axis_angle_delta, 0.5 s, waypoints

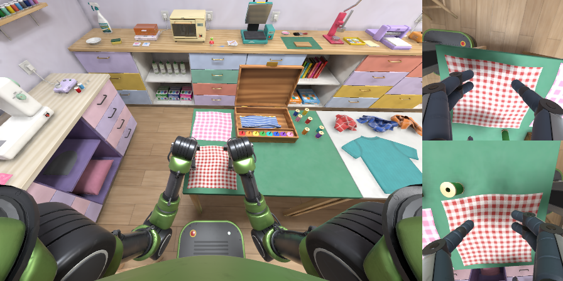R 440 -100 876, 0 0 -100, -100 2 0, 65, tips 0 -42 146, 12 40 147, -12 41 146. L 442 92 876, 0 1 -100, 100 0 0, 65, tips 0 42 145, 12 -40 146, -12 -41 147. Base. Head 0 55. Camera 104 0 1533, 57 0 -82, 0 -100 0

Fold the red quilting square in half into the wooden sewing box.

right position: 0.0 -0.8 -5.8; rotation: 0.00 -0.66 -0.75 0.7; gripper: 6.5; thumb: 0.0 0.0 0.0; index: 0.0 0.1 0.0; middle: 0.0 0.0 0.0
left position: 0.4 -0.6 -5.8; rotation: 0.00 -0.66 -0.75 0.7; gripper: 6.6; thumb: 0.0 0.1 0.0; index: 0.0 0.0 0.0; middle: 0.0 0.0 0.0
base: 0.0 0.0 0.0
head: 0.0 -0.1
